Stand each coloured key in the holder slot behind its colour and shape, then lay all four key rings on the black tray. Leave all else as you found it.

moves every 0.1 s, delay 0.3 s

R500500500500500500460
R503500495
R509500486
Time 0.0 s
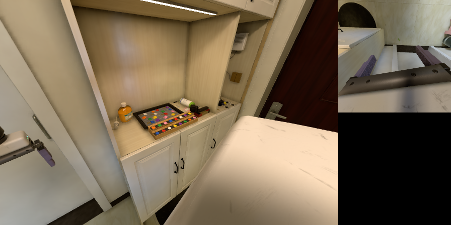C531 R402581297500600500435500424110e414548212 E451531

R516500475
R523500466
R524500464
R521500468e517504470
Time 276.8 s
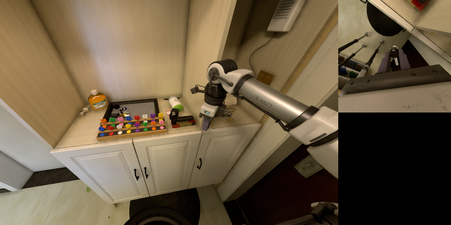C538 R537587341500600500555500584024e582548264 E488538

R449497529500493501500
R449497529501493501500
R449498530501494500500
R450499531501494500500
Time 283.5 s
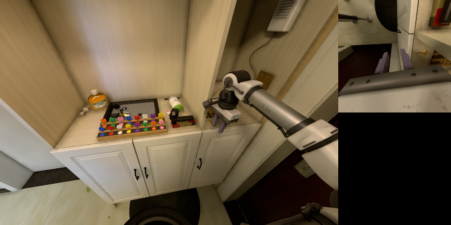C538 R565599349499600500464499593033e586560264 E488538

R538511543501493499500
R534510542501494499500
R530510539500494499500
R525508534501494499500
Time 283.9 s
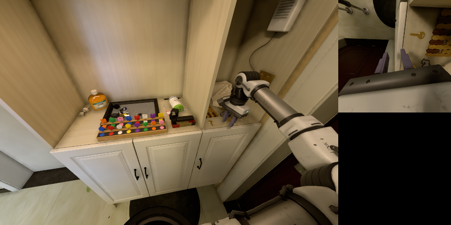C538 R582604365499600500455499589033e584563278 E488538

R519506529501494499500
R513504521501496499500
R507503515500497499500
R504502508
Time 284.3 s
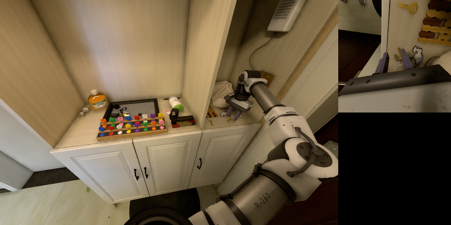C538 R594608379499600500448499585033e577565293 E488538

R501500504
R500500501501500500500
hold
hold
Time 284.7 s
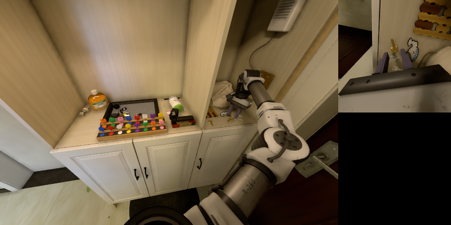C538 R598609384500600500444500583033e574566298 E488538

R499503500
R498508499
R498512499
R499514499
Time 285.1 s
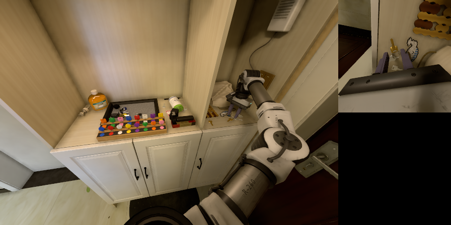C538 R597609384499600500444499583033e574566298 E488538

R499513499
R499510500
R500506500
R500504500
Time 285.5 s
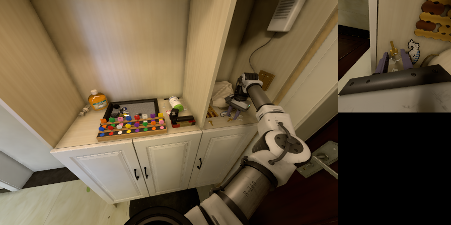C538 R597614384499600500444499583033e576569296 E488538

R500503500
R500502500
hold
hold
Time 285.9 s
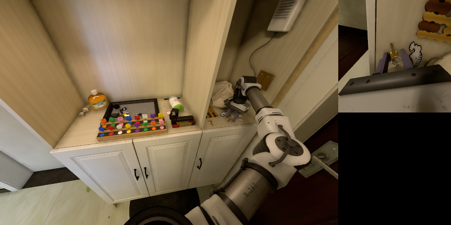C538 R597616384499600501444499583033e576570296 E488538

hold
R500501500500500500467
hold
R500500500
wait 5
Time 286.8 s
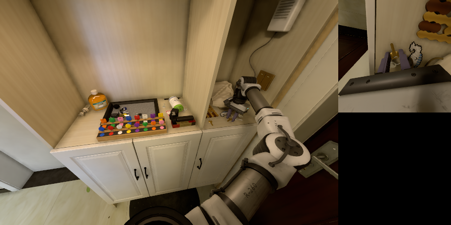C538 R597617384500600500444499583022e576570296 E488538

R500497501
R500493501
R501487503
R501482505
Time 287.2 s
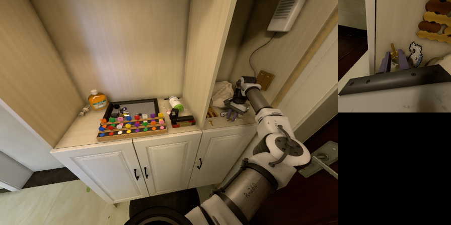C538 R597617384499600500444499583021e576569296 E488538

R501477509
R502474512
R501468514500500499500
R501463513501500499500
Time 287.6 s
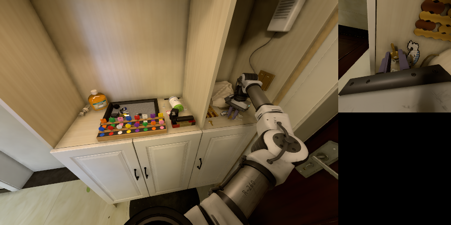C538 R597611385499600501444499583021e573566300 E488538

R502459506
R503461497
R503468488
R503477482499500500500
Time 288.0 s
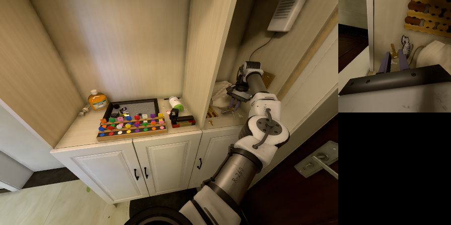C538 R598597390500600501444499583021e564559309 E488538

R503487483
R502493487
hold
hold
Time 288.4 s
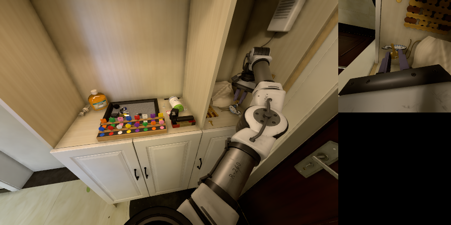C538 R599585385500600501444499583021e565554305 E488538

hold
hold
hold
hold
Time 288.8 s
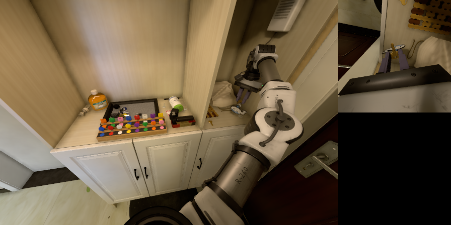C538 R599584383500600501444499583021e566553303 E488538

hold
hold
hold
R498499497
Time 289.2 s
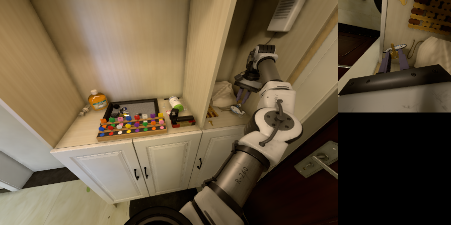C538 R599584383500600501444499583021e566553303 E488538

R495498494502501500500
R491497489504501499500
R486496484505502499500
R478494477505503499500
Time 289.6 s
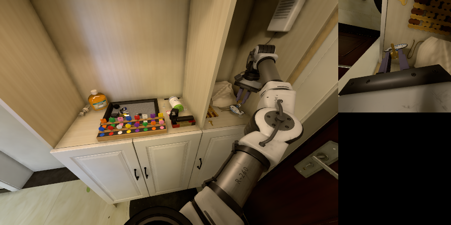C538 R598584382500600501444499583021e568553300 E488538

R472492472506503500500
R466490466506503500500
R461489463506504500500
R457488463505504500500
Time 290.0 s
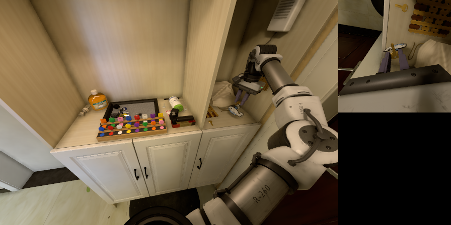C538 R592582375502600508447495585021e578552283 E488538

R456488464504504500500
R454487467503504501500
R452487470503504501500
R449487477502504501500
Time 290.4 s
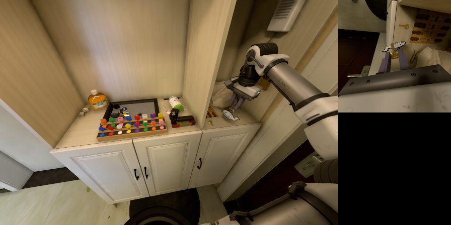C538 R576578361504599516451488587021e583550264 E488538

R447487485502504501500e497493501
R446488497502504501500e496497519
R447489509502504501500e493495531
R448490521501504501500e488493543
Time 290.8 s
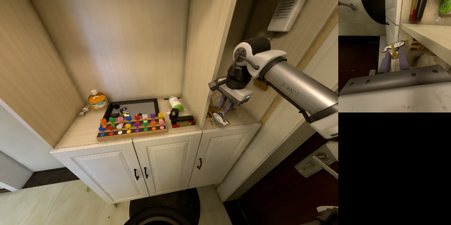C538 R556572349505598520457484589021e582546258 E488538

R450491529500503501500e484495552
R453494535500503501500e480498556
R456495538500504501500e476500555
R458498540500504501500e472498551
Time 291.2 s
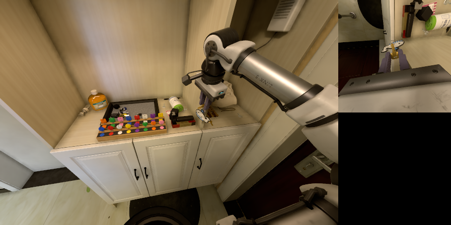C538 R534568354505597522462481591021e578544275 E488538

R459500541500503501500
R460504543500503501500
R461508543499503502500
R462512543499503502500
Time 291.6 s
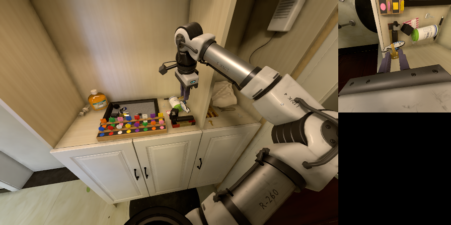C538 R514566372505598520467482593021e566543296 E488538

R463515543498503502500
R465518542498504501500
R465521542497504501500
R467523542497504502500
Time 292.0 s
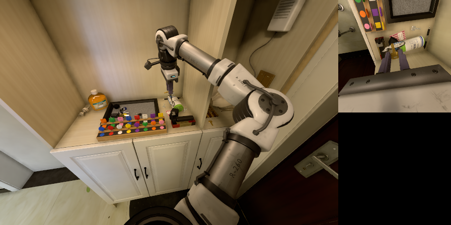C538 R500570387504598518472484594021e551543313 E488538

R468525541496503502500
R473526539494504503500
R477525535493504503500
R477523524494503502500
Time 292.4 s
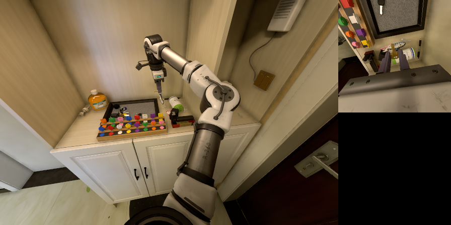C538 R486579404503599512477489597021e531548327 E488538

R474521513495502501500
R470517502
R466514496
R465512494500500500500
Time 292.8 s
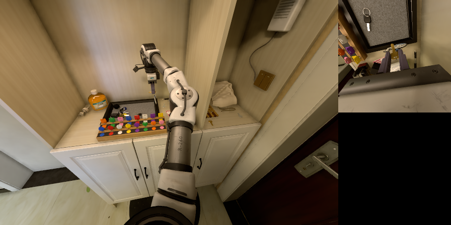C538 R475588415500600502482498598021e509555335 E488538

R466512494
R469515495
R473517495
R478518496
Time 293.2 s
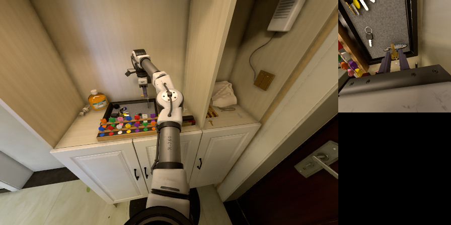C538 R461594414500600501483499599021e501557336 E488538

R482519497
R486519498
R489518498
R491516498
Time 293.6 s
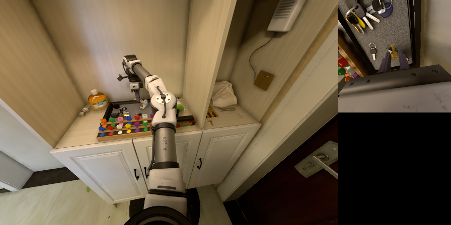C538 R451601412500600501483499599021e498561337 E488538

R494514499
R495511499
R497507500
R498504500
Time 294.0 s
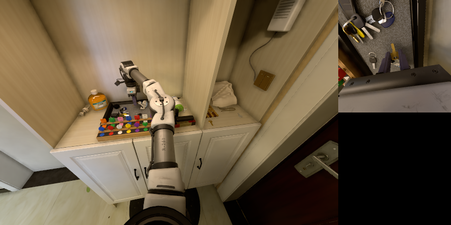C538 R446608411500600500483499599021e497564338 E488538

hold
hold
hold
hold
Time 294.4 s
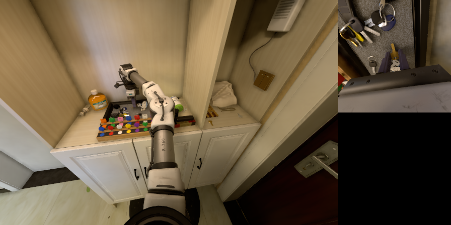C538 R445610411500600501483499599021e497565338 E488538

hold
R500500500500500500510
R500500500500500500509
hold
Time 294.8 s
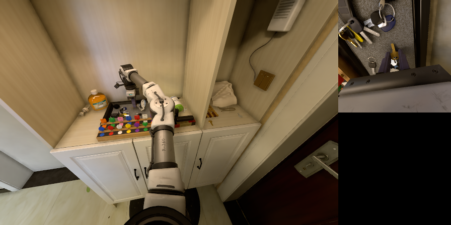C538 R445610411500600501483499599021e497565338 E488538

hold
hold
R500498500
R500494500
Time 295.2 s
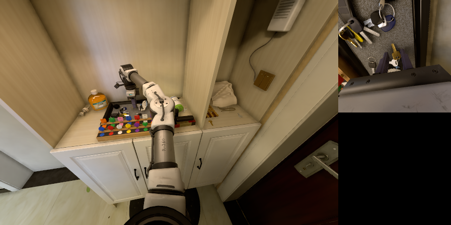C538 R445611411500600501483499599030e497565338 E488538

R500487500
R500481500
R500474497
R501469492
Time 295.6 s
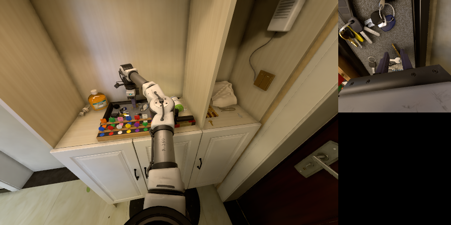C538 R445609411500600500483499599030e497564337 E488538

R503464483
R505462474500500500510
R506464471
R505469470
